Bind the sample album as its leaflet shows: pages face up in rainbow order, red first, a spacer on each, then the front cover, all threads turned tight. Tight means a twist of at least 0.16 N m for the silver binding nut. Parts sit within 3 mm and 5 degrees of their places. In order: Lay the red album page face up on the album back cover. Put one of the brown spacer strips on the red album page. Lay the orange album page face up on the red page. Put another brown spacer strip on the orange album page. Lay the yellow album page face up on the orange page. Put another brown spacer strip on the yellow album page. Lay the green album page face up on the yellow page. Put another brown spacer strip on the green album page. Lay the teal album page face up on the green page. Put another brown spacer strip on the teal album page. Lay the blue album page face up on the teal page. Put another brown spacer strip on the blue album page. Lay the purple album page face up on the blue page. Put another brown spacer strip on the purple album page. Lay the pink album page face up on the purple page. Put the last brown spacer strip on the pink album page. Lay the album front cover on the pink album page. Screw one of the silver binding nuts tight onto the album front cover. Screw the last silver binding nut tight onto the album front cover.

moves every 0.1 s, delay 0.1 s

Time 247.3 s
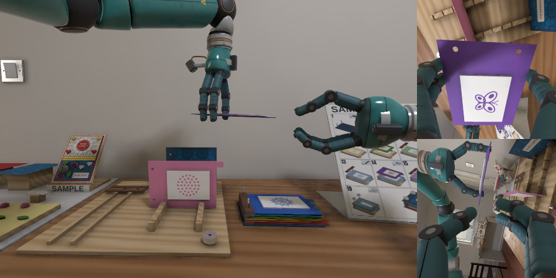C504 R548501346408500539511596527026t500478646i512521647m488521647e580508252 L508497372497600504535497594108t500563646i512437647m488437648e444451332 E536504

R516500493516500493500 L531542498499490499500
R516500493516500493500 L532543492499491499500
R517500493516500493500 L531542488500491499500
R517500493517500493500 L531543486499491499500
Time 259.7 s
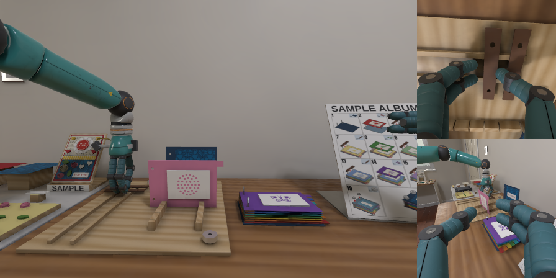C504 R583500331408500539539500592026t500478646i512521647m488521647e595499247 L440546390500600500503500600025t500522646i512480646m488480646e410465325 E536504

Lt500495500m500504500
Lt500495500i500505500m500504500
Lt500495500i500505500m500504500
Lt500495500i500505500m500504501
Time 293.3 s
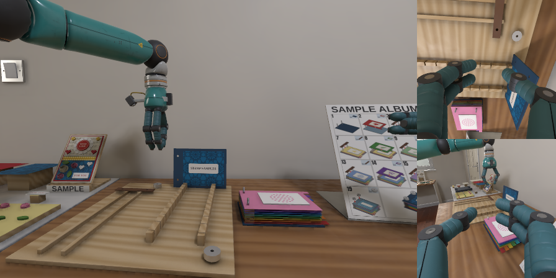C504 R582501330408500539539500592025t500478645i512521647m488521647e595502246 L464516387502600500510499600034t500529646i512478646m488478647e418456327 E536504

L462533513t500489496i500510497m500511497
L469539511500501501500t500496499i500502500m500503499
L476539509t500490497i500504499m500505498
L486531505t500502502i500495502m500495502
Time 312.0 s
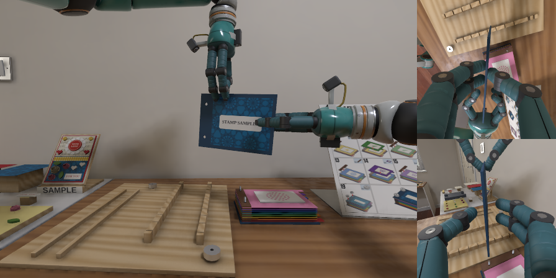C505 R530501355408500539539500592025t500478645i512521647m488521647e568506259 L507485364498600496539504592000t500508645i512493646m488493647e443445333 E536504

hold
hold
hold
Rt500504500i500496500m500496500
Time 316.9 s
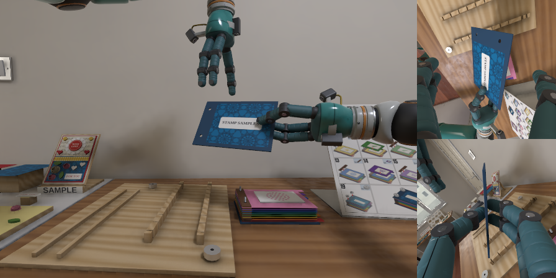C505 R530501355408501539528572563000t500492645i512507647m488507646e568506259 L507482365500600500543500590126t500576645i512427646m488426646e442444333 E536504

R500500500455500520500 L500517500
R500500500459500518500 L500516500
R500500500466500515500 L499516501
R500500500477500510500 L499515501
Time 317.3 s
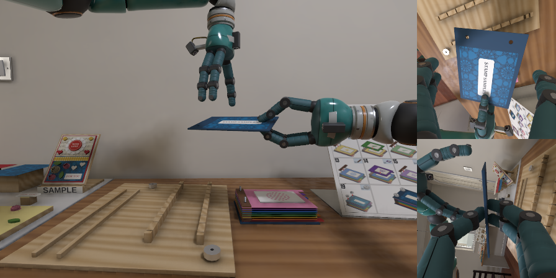C505 R530501355408500539504600509000t500492645i512507647m488507646e568506259 L507489365500600500543500590126t500576645i512427646m488426646e440447334 E536504

R500500500490500504500 L500514500
L500510500
R500500500500500500500
hold
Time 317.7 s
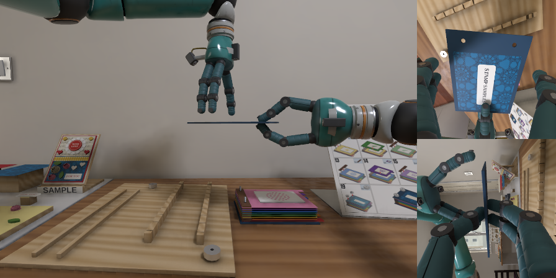C505 R530501355408500539500600500000t500492645i512507647m488507646e568506259 L507493365500600500543500590126t500576645i512427646m488426646e439449334 E536504

hold
L499507501500501500500
L499515502501503500500
L499518502
L499515501
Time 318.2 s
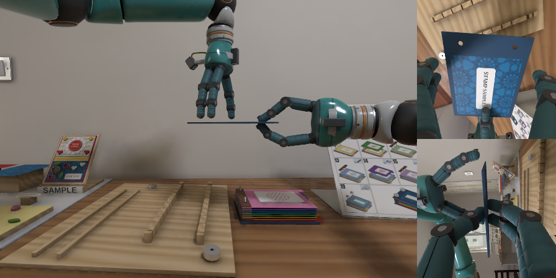C505 R530501355408500539500600500000t500492645i512507647m488507646e568506259 L507496365500600501545499589126t500576645i512427646m488426646e439450334 E536504

L499509500
hold
hold
Lt500495500i500505500m500505500
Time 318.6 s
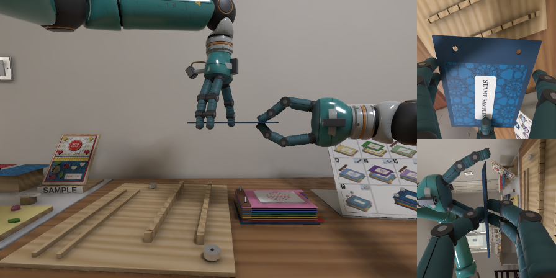C505 R530501355408500539500600500000t500492645i512507647m488507646e568506259 L506501365500600501545499589126t500576645i512427646m488426646e438451335 E536504

Lt500489501i500508501m500509501
Lt500492503i500506502m500506502
Lt500482504i500513503m500513503
Lt500471505i500523505m500522505
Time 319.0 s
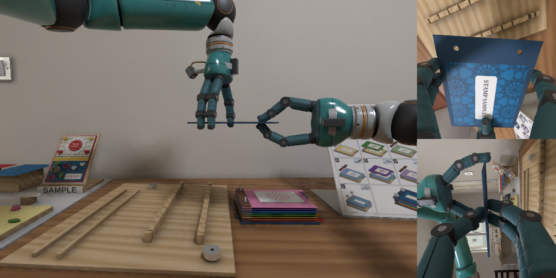C505 R530501355408500539500600500000t500492645i512507647m488507646e568506259 L506501365500600501545499589121t500569646i512431647m488431647e438451335 E536504

Lt500469503i500525504m500524504
Lt500469503i500525504m500525504
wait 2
Rt500506498i500495498m500496499
Rt500501500i500499500m500499500
Rt500499500i500502500m500501500
Rt500497500i500503500m500503500
R500500500t500496499i500504499m500504499
Rt500492500i500508500m500508500
Rt500489500i500510500m500511500
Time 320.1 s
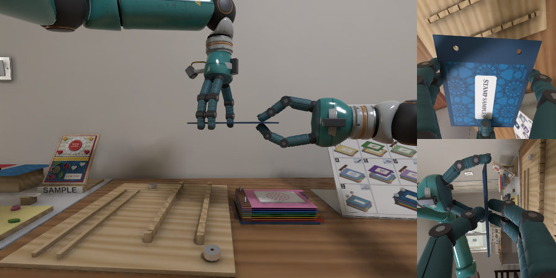C505 R530501355408500539500600500006t500488645i512511646m488511646e568506259 L506501365500600501545499589118t500567647i512433648m488432648e438451335 E536504

Rm500508500
Ri500505500m500505500
hold
R504500498 L499500501
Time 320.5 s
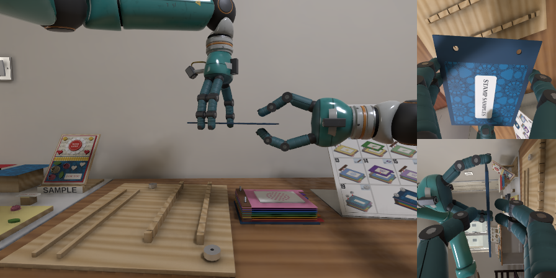C505 R530501355408500539500600500025t500478645i512520647m488520646e568506259 L506501365500600501545499589118t500567647i512433648m488432648e438451335 E536504

R510500496 L496500502
R518500493501500500500 L492500503
R525499489503500499500 L487500505
R527500488507500497500 L491506511500497501500
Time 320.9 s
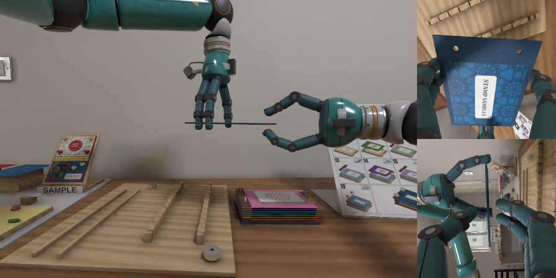C505 R534501353408500539500600500025t500478645i512521647m488521646e570507258 L505501366500600501545499589118t500567647i512433648m488432648e436451334 E536504

R523500490513500494500 L504516520500492500500
R518500492516500493500 L519526521499488500500
R517500493516500493500 L528532516499486500500
R517500493516500493500 L532536507500487500500e531512504
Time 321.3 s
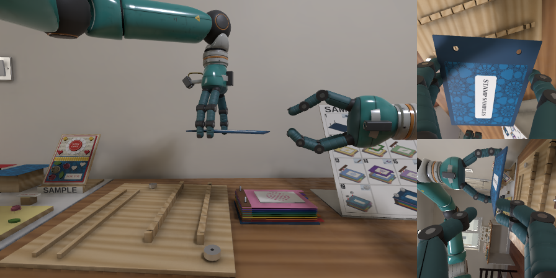C505 R545501348408501540509598520025t500478645i512521647m488521646e577509254 L508509374500600500533500594118t500567647i512433648m488432648e445456337 E536504

R516500493517500493500 L534535499500488500500
R516500492517500493500e511499495 L535534492500488500500
R517501492516500493500e512500495 L535534488500489500500
R516500493516500493500 L533531487501490499500
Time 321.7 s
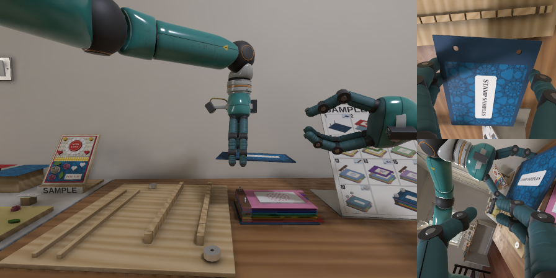C505 R551501345408500540518589541025t500478645i512521647m488521646e580510253 L521523373499600499517501599118t500567647i512433648m488432648e455461337 E536504

R516500493516499493500 L530529487500490500500
R516499493516499493500 L523524490500492500500
R516499493517500493500 L513519494
R516500492517500493500 L504512498
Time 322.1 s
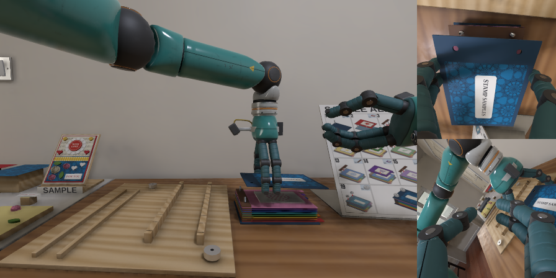C505 R560501342408500539528572564025t500478645i512521647m488521646e584509251 L534536368499600500502500600118t500567647i512433648m488432648e467468336 E536504

R516500492516500493500 L501505500500500499500
R516500493516500493500
R517500493516500493500
R517500493516500493500
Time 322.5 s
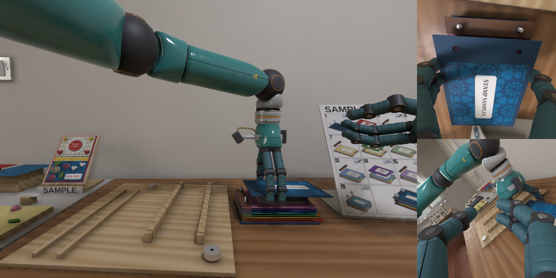C505 R566501339408500540534553578025t500478645i512521647m488521646e586508249 L535538367500600500502500600118t500567647i512433648m488432648e467469336 E536504

R516500493516500493500
R516500492516500493500
R516500492516500493500
R516500493516500493500
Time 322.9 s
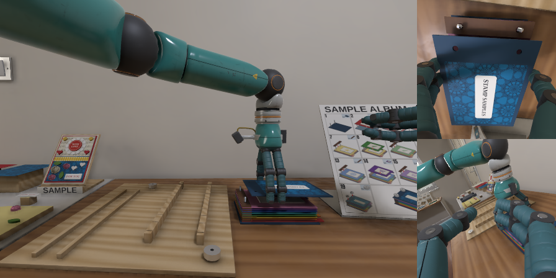C505 R573501336408500540538528588025t500478645i512521647m488521646e589506248 L535538367500600500502500600118t500567647i512433648m488432648e467469336 E536504

R515500494515500494500
R512500495512500495500
R508500496508499496500 Lt500471503i500526504m500525504
R505500498505500498500
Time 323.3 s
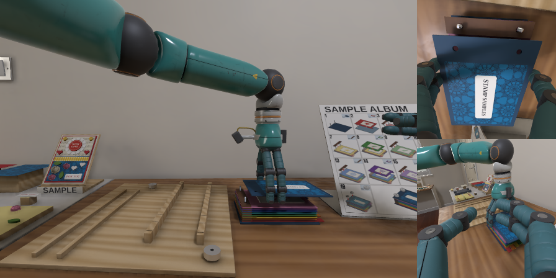C505 R580501332408500540540503592025t500478645i512521647m488521646e592503247 L535538367500600500502500600118t500567647i512433648m488432648e467469336 E536504

R502500499502500499500
hold
hold
hold
